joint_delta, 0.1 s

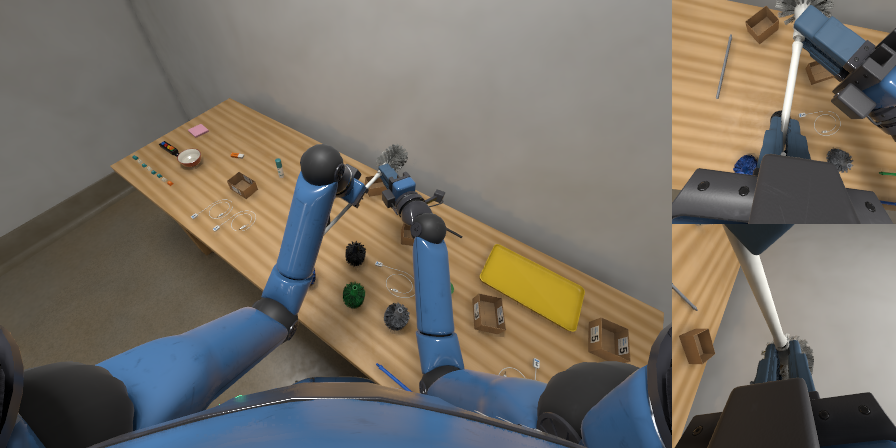R joints -2 3 115 27 -38 -121, 645 -136 1190, 94 31 -13, 8 16 98, 15. L joints -27 27 115 6 -111 -8, 549 -48 1195, 41 -32 -86, -62 -79 0, 9. Torso joints 801. Base. Head 0 55. Camera 103 0 1716, 57 0 -82, 0 -100 0

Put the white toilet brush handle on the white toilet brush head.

R499499501502499499485 L438486510349524438491 E499500
